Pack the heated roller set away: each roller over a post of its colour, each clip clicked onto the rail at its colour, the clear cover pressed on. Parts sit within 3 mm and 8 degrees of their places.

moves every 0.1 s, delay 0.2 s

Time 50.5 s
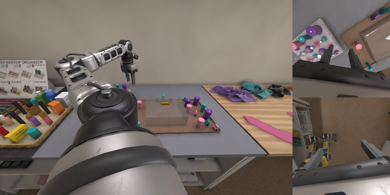C536 R587517150500600500531500405110e523483125 L477577399504600505568501427045e434534339 E571536

L522536470497511501500e498506499
L515540479497510502500e501503502
L509534488498508501500e501501502
L504525494499505500500e502501503
L501513497499503500500e501501501
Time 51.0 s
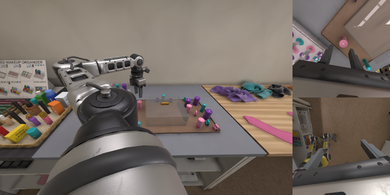C536 R587517150500600500531500405110e523483125 L488592384500600501554501416045e432535337 E571536

hold
L500500500500500500500
hold
L500502500
L500510500
L501518500
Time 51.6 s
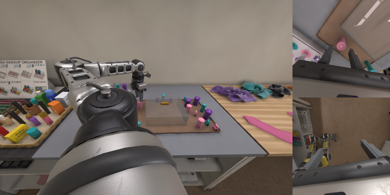C536 R587517150500600500531500405110e523483125 L489598382500600500550500413045e433536337 E571536

L501520500
L500518500
L499513500
L500509500
hold
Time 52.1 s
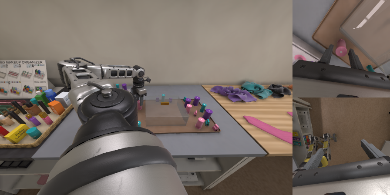C536 R587517150500600500531500405110e523483125 L489607382500600500550500413045e434536338 E571536

hold
hold
L500500500500500500460
L500500500500500500460
L500500500500500500469
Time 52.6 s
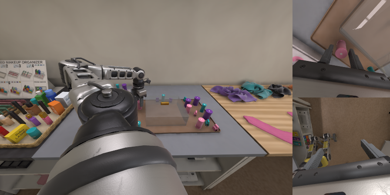C536 R587517150500600500531500405110e523483125 L489609382500600500550500413045e434536339 E571536

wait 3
L500489500
L499477501
L496466502e495501495
L492459505e495502496
L485458510
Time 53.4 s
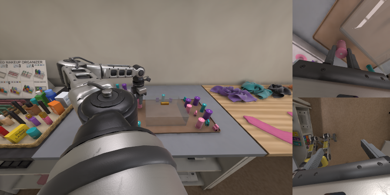C536 R587517150500600500531500405110e523483125 L489604382500600500550500413030e433535338 E571536

L477462515
L468470520
L463477524
L460486527
L459493527
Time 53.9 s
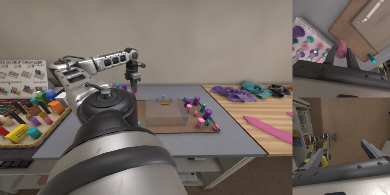C536 R587517150500600500531500405110e523483125 L481585388500600500550500413030e431535335 E571536

L458497528e504501504
L458500528
L460502527
L463503524
L472505519
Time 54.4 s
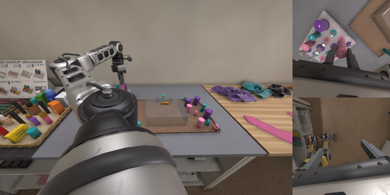C536 R587517150500600500531500405110e523483125 L459579402501600499550499413030e432533337 E571536

L481505513
L491503507
hold
L500500501
hold
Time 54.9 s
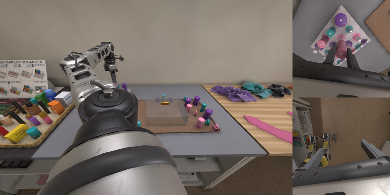C536 R587517150500600500531500405110e523483125 L444581412500600500550500413030e437533341 E571536

hold
L500508500
L500517500
L500520500
L500520500
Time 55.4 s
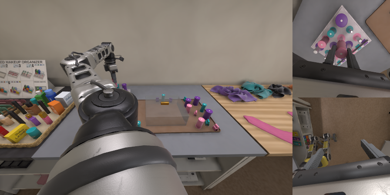C536 R587517150500600500531500405110e523483125 L444582413500600500550500413030e437533341 E571536

L500522499
L500524500
L500521500
L500514500
L500508500
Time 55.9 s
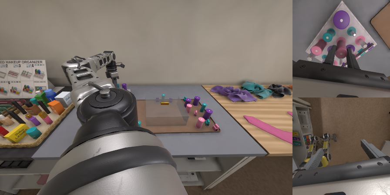C536 R587517150500600500531500405110e523483125 L443594413500600500550500413030e437537341 E571536

L500504500500500500510
L500502500500500500509
L500501500
hold
hold
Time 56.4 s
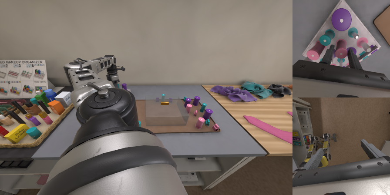C536 R587517150500600500531500405110e523483125 L443599413500600500550500413040e437538341 E571536

hold
L500488500
L501475499
L505467491499500502500
L511466482498500503500
L519475469498500503500
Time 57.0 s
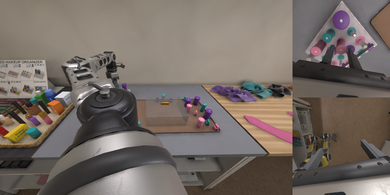C536 R587517150500600500531500405110e523483125 L444592412500600500550500414039e436536341 E571536

L525487458498500504500
L529494452497500504500e480501478
L530497451497500503500
L530499451497500503500
L530500451497500503500e492489488
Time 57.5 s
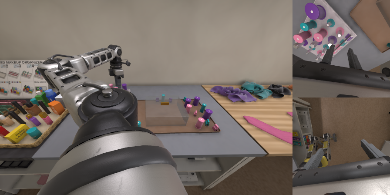C536 R587518150500600500531500405110e523483125 L456583392493600497550501413039e427534331 E571536

L531501451497500503500e495486491
L531503450496500503500e497493495
L530504451496500503500
L530507452497500503500
L530511452497500503500
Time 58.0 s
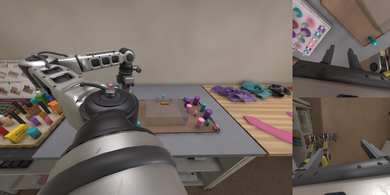C536 R587517150500600500531500405110e523483125 L471583366486599493550501413039e422530325 E571536

L529516453497500503500e509502513
L526522458497500503500e514504518
L522527465497499503500e515503520
L515526476497499502500
L508521486
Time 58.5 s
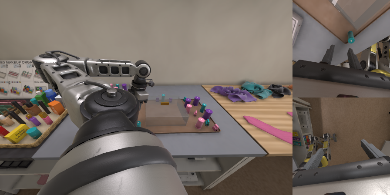C536 R587517150500600500531500405110e523483125 L485590344479597490549502413039e426529330 E571536

L503512493
hold
L501500500
hold
L500501501
L500509500
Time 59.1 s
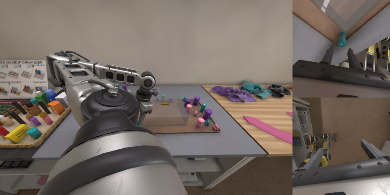C536 R587517150500600500531500405110e523483125 L489599336478597487550500414039e431529336 E571536

L500518500
L500521500
L500518500
L500513500
L500508500
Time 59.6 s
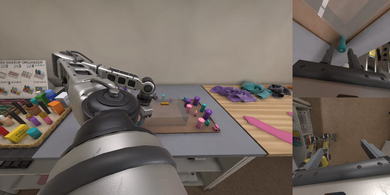C536 R587517150500600500531500405110e523483125 L489606336478597487550500414039e433529337 E571536

L500504500
hold
hold
L500500500500500500460
hold
hold
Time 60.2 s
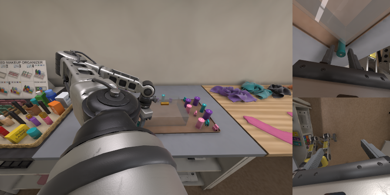C536 R587517150500600500531500405110e523483125 L489609336478597487550500414039e434529339 E571536

hold
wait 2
L500489500500501500500e496504496
L499477501500503500500
L495465505500506500500
L490459510500508501500
